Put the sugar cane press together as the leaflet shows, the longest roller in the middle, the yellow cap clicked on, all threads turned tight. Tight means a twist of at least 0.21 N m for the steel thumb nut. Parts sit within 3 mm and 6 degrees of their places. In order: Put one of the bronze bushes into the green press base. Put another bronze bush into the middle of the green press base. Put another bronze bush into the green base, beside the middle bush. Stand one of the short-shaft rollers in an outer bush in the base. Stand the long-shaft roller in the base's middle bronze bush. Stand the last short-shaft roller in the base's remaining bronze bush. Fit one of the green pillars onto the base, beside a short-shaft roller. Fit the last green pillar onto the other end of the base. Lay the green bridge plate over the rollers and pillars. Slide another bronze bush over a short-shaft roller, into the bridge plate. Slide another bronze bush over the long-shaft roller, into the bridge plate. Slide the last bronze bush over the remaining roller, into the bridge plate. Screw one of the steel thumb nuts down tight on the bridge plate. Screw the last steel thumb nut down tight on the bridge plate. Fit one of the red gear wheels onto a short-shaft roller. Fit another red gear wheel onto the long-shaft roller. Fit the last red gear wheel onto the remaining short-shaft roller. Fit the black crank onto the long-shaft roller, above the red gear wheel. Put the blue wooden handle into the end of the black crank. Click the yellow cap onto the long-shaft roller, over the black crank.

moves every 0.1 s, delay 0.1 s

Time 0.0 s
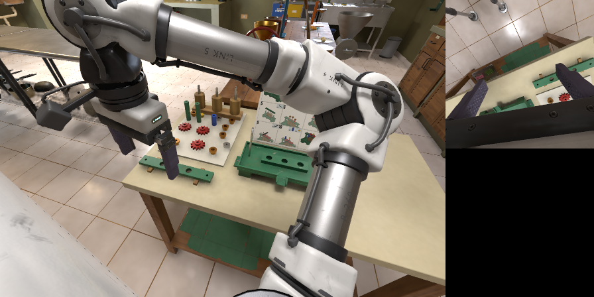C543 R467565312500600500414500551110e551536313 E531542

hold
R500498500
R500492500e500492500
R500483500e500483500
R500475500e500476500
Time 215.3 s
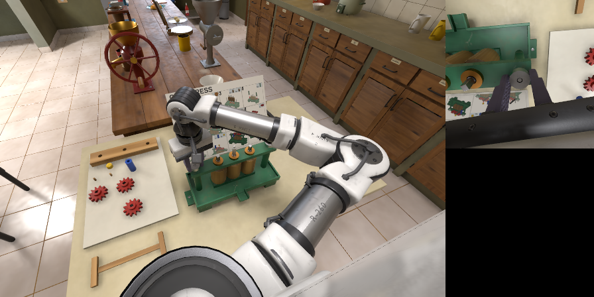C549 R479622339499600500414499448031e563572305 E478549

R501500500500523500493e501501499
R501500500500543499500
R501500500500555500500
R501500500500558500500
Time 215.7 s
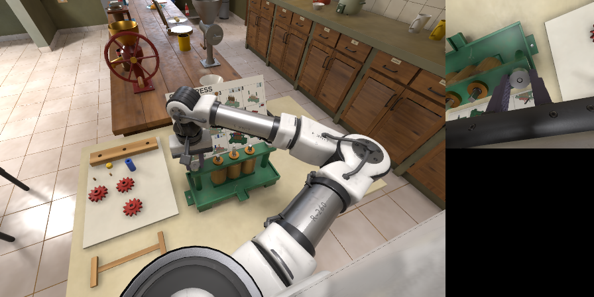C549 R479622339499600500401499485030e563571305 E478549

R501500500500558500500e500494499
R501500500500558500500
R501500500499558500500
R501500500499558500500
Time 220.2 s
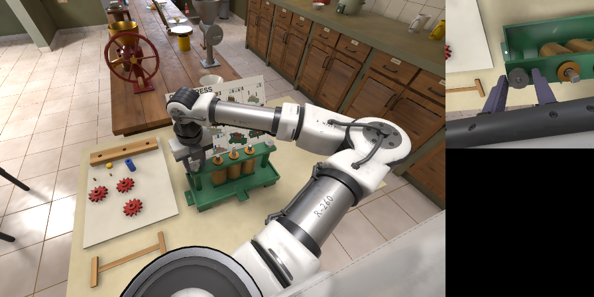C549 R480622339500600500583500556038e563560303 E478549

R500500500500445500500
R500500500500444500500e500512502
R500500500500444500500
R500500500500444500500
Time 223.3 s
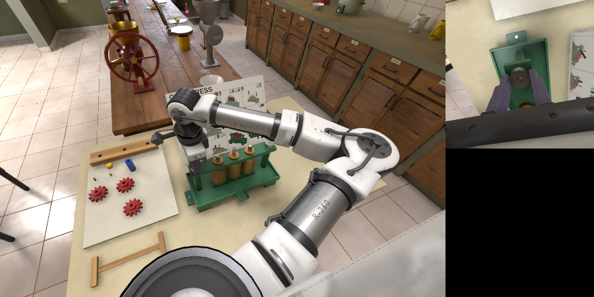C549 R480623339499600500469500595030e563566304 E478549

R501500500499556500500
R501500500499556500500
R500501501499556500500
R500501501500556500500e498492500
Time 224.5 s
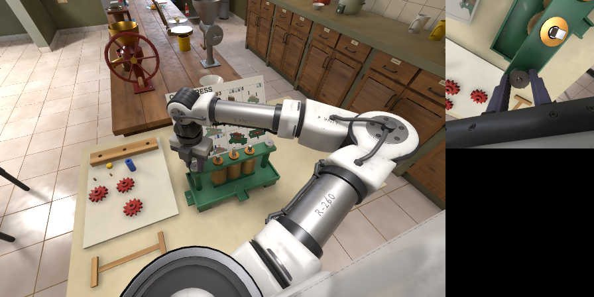C549 R479623339499600500589501455030e562556303 E478549

R500500500499556500504
R500500500499556500500
R500500500499552500500
R500500500500534500500
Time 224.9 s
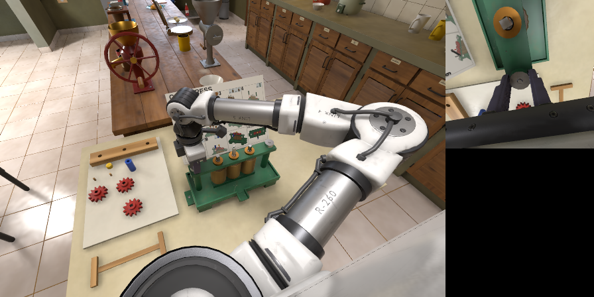C549 R480623339499600500531500405029e561551302 E478549

R500500500500514500500
hold
hold
hold
hold
R500500500500500500510
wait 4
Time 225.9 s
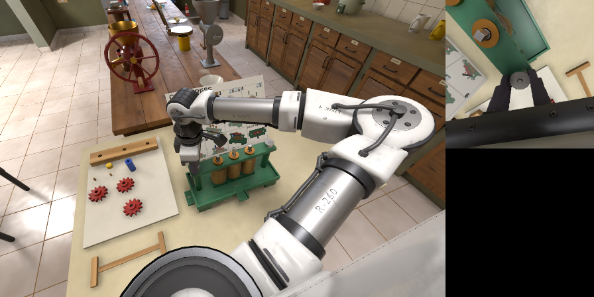C549 R480623339499600500501500400029e561548301 E478549

hold
hold
hold
R500500500500488500500
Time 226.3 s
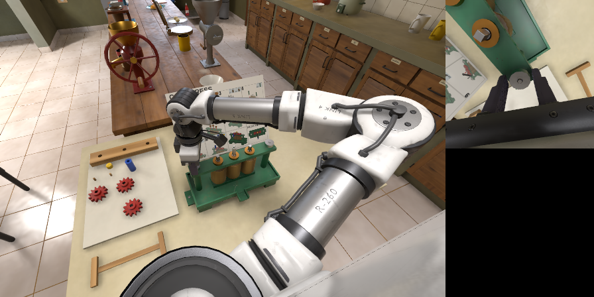C549 R480623339499600500501500400039e561548301 E478549

R500500500500467500500
R500500500500450500500
R500500500500443500500e503516503
R500500500500442500500
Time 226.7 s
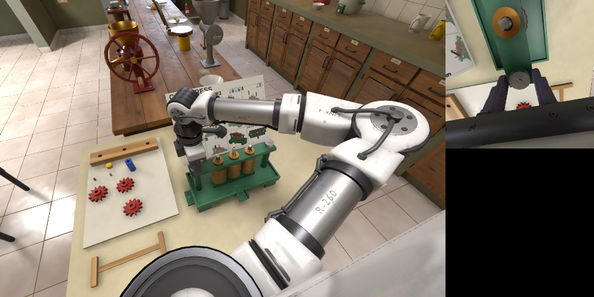C549 R480623339499600500548500413039e561551302 E478549

R500501501501443500500
R500501500501443500500
R500500500500443500500
R500499500500443499500
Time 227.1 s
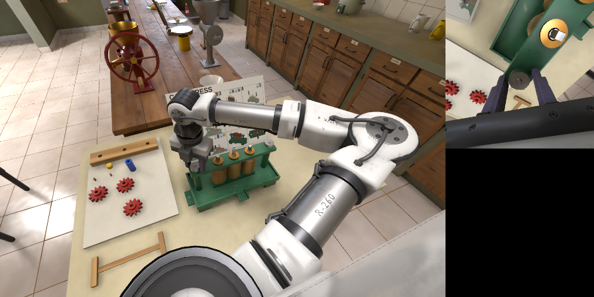C549 R480623339499600500597501475039e563557302 E478549

R500500500501443500500
R500500500501442500500
R500500500500442500500e501514502
R500500500500443500500
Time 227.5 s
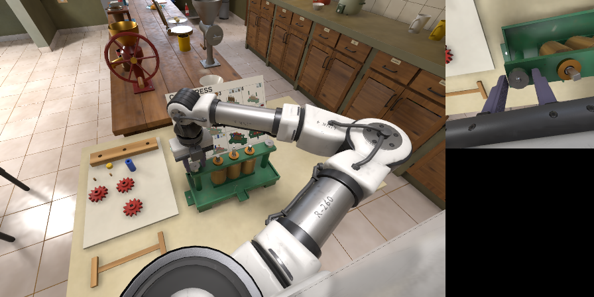C549 R480623339499600500585500552039e563560303 E478549

R500501500500443500500
R500500500501443500500
R500500500501443500500
R500500500500443500500
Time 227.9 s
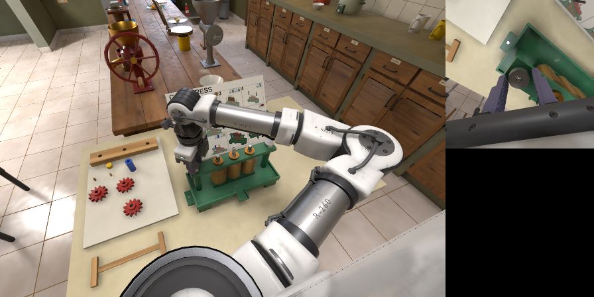C549 R480623339499600500522500598039e563565304 E478549

R500500500500443499500
R500500500500443500500
R500500500500442500500
R500500500500442500500
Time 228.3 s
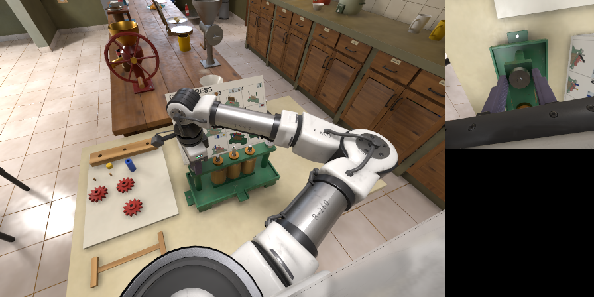C549 R480623339499600500445500583039e563568304 E478549

R500500500501443500500
R500500500501443500500
R500500500500443500500
R500500500500443499500
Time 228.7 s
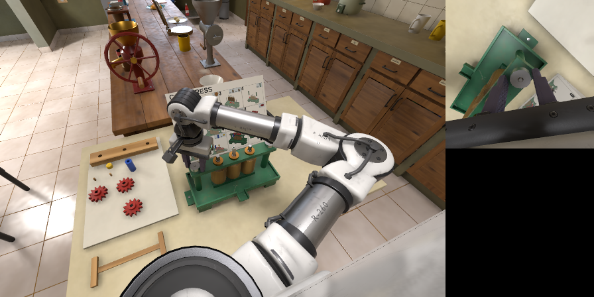C549 R480623339499600500402499518039e563570304 E478549

R500500500500443500500
R500500500500454500500
R500500500500476500500
hold
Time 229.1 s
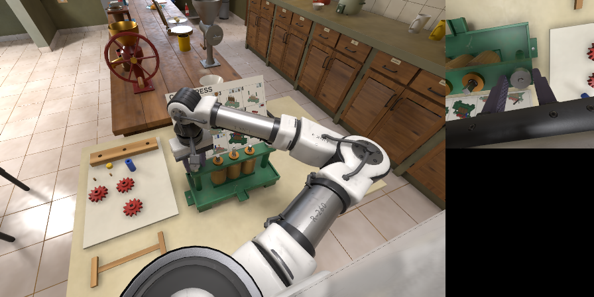C549 R480623339499600500413499450039e563572305 E478549

hold
R500500500500500500485
hold
hold
hold
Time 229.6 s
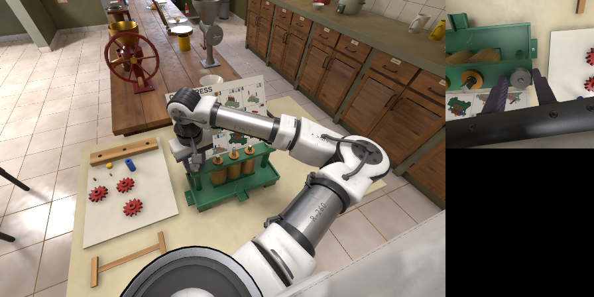C549 R480623339499600500414499448036e563572305 E478549

hold
hold
R501500500500504500493
R501500500500523500500e501501499
R501500500500543500500
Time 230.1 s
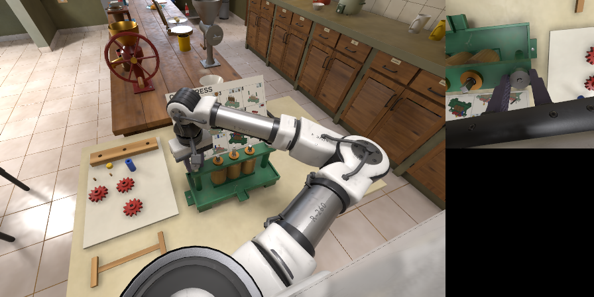C549 R479623339499600500412499452030e563572305 E478549

R501500501500554500500
R501500501500557500500
R501500501500558500500e501495499
R501500500499558500500
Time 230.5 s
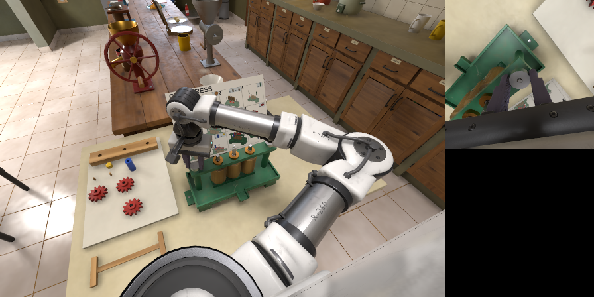C549 R479622339499600500403499524030e563570305 E478549

R501500500499557500500
R501500500500557500500
R501500501500558499500e500495500
R501500501500558500500
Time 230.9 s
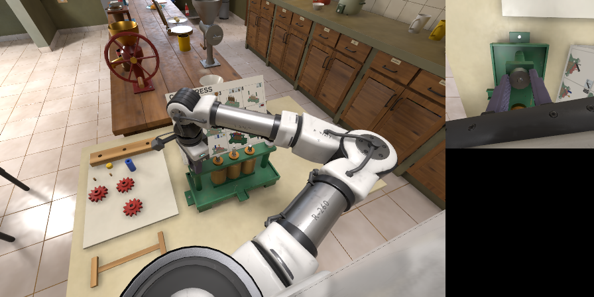C549 R479623339499600500449499586030e563568304 E478549

R501500500500558500500
R501500500499557500500
R501500500499557500500
R501500500499558500500
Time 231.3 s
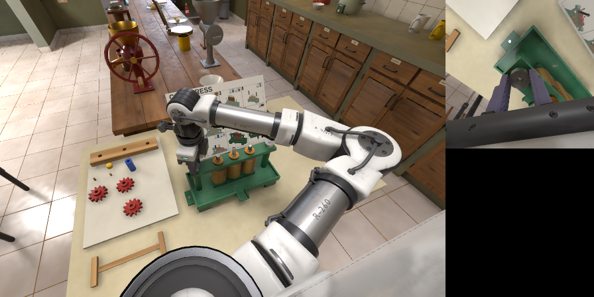C549 R479623339499600500526500597030e563566304 E478549

R501500500499558500500
R501500500499558500500e499491499
R501500501499557500500
R500500500500498500500
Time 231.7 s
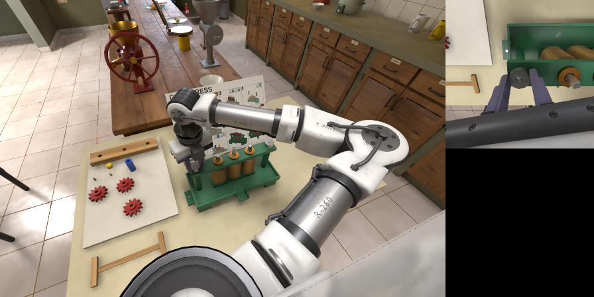C549 R480623339499600500587501549031e563562303 E478549

hold
hold
hold
hold
R500500500500503500500
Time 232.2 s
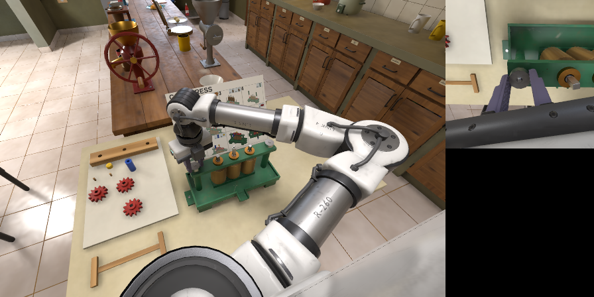C549 R479623339499600500581501559030e563562303 E478549

R500500500500505500500
R500500500500504500500
R500500500500502500500
hold
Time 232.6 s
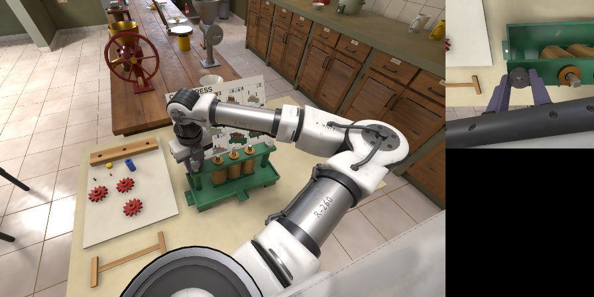C549 R479623339499600500583501555030e563561303 E478549

hold
R500500500500502500500
R500500500500503500500
hold
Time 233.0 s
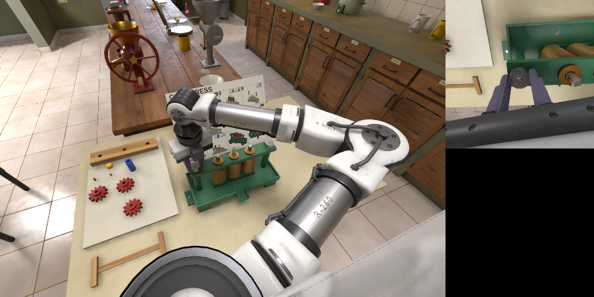C549 R479623339499600500585501553030e563561303 E478549

hold
hold
R500500500500502500500
R500500500500503500500
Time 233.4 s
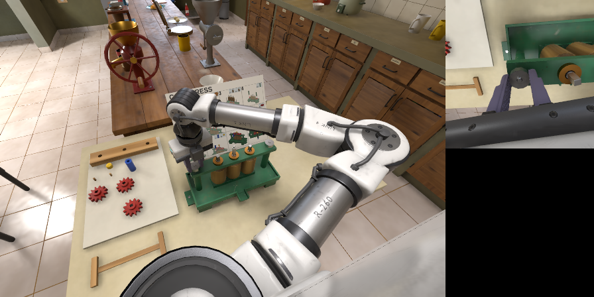C549 R479623339499600500585501552029e563561303 E478549

hold
R500500500500501500500
hold
hold
R500500500500503500500
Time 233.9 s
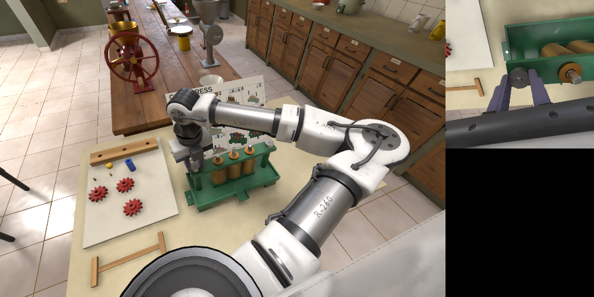C549 R479623339499600500587501550029e563561303 E478549

R500500500500504500500
R500500500500503500500
hold
hold
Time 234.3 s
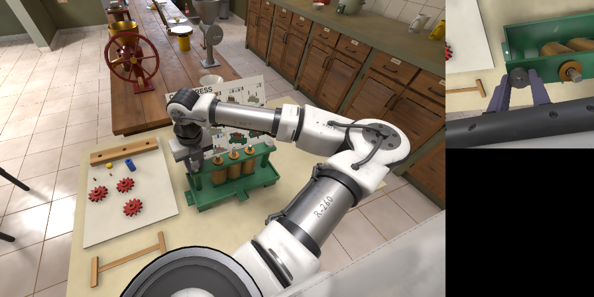C549 R479623339499600500588501547029e563561303 E478549

R500500500500503500500
R500500500500505500500
R500500500500505500500
hold
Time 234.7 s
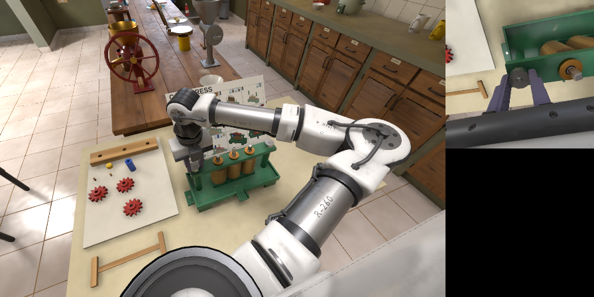C549 R479623339499600500590501543029e563561303 E478549

hold
R500500500500503500500
R500500500500506500500
hold
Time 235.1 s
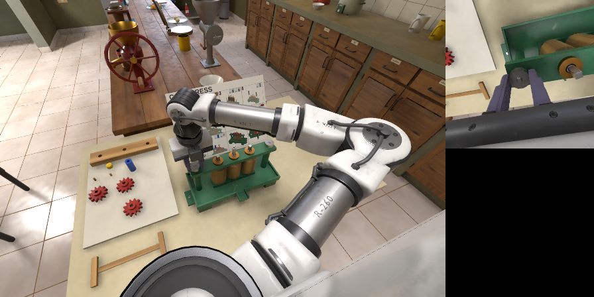C549 R479623339499600500592501539029e563560303 E478549

R500500500500502500500
hold
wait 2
R500500500500503500500
R500500500500520500500
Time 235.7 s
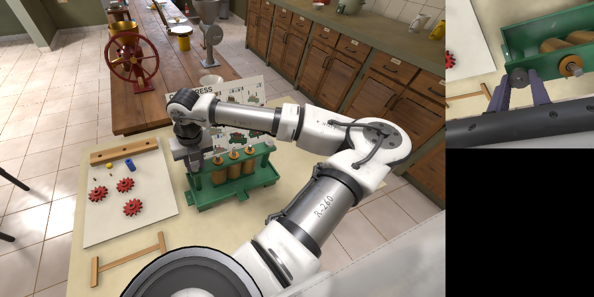C549 R479623339499600500593501536029e563560303 E478549

R500500500499539500500
R500500500499550500500
R500500500499550500500e499493499
R500500500500486500500
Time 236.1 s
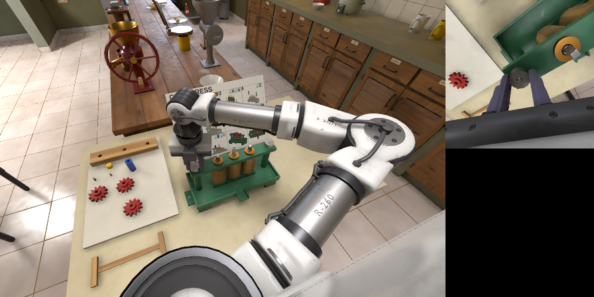C549 R479623339499600500600501494030e562557303 E478549

hold
hold
hold
hold
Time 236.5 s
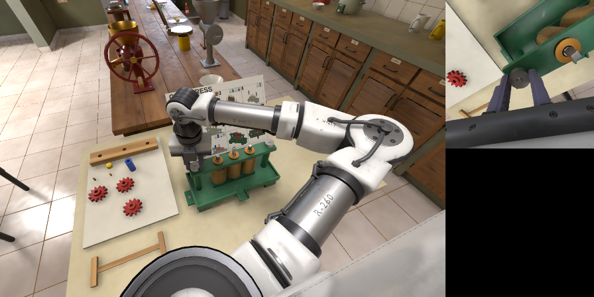C549 R479623339499600499600501506029e562558303 E478549

R500500500500503500500
R500500500500505500500
R500500500500505500500
hold
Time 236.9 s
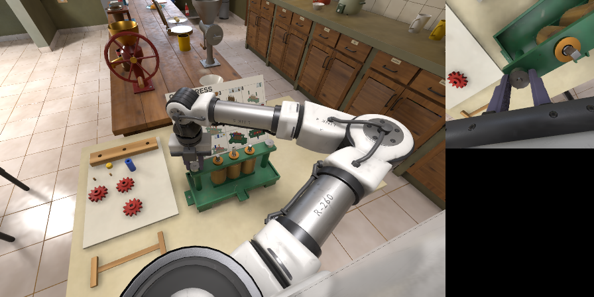C549 R479623339499600499600501503029e562558303 E478549

hold
R500500500500502500512
hold
hold
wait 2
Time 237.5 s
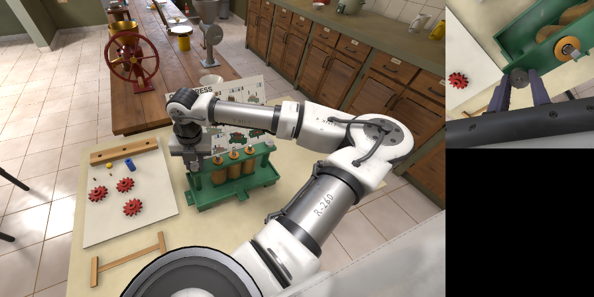C549 R479623339499600499600501502033e562558303 E478549

hold
R500498500
R499488500500499500500
R495478498
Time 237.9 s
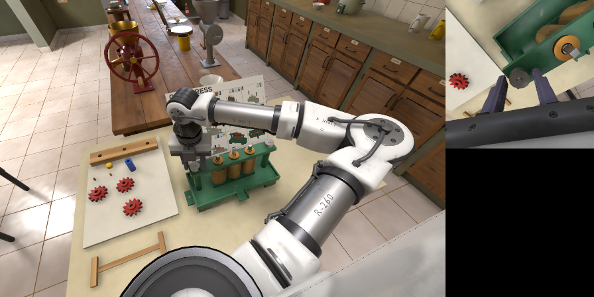C549 R479622339499600499600501501041e562558303 E478549

R478481494500496500500
R459492490500494500500
R448506487500492500500
R447516486500492501500
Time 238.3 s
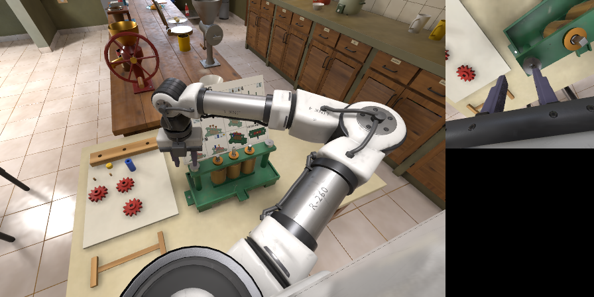C549 R471616337499600500600501506041e557554308 E478549

R449524487500492501500
R451529488500492501500
R453533489500492500500
R456536489501492500500
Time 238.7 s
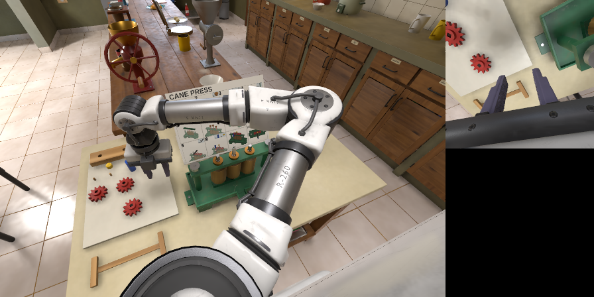C549 R450625331499600499599501517041e540556322 E478549

R458539489501492500500
R460541490500492501500
R462541491500492501500e459527515
R466540492500492501500e463528512
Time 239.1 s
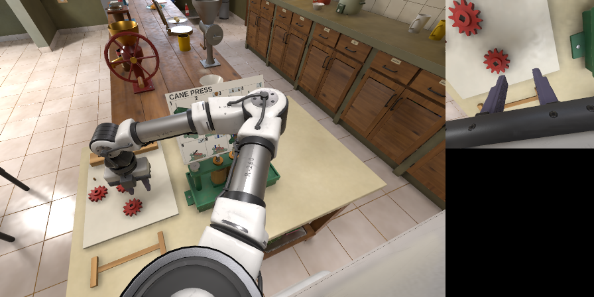C549 R433641327500600500596501528041e521564332 E478549

R473533493500494501500
R482524495501496500500
R492514498501498500500
hold
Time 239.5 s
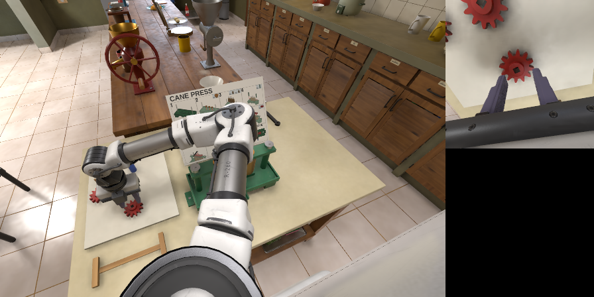C549 R421656324500600500593501537041e508575335 E478549

hold
hold
R500500500
hold
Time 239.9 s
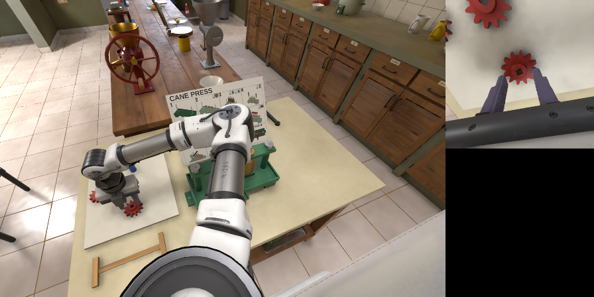C549 R421657324499600500593501537041e508576335 E478549

R500504500
R499511500
R498516500
R499516500
R500511500
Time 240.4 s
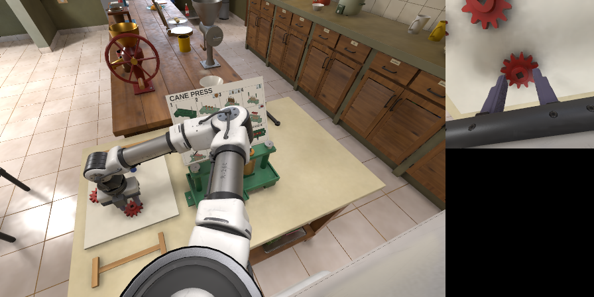C549 R420661324499600500593501538041e507578335 E478549

hold
hold
R500501500500500500460
hold
hold
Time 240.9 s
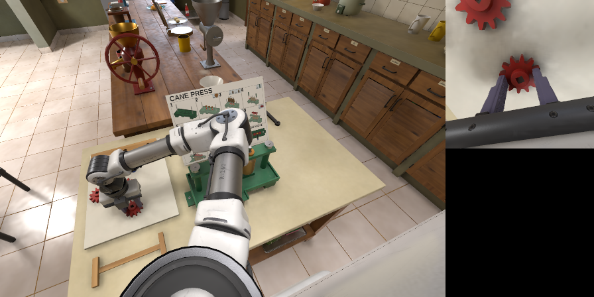C549 R420664324500600500593500537041e506579335 E478549

hold
R500501500
hold
R500499500
R502490500
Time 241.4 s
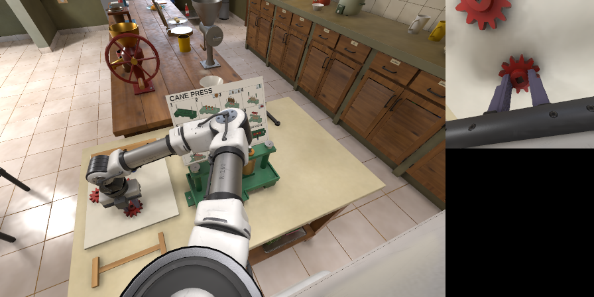C549 R420664324500600500593500538027e506579336 E478549

R507477502
R517464505500499500500
R527457508
R535456510500498500500
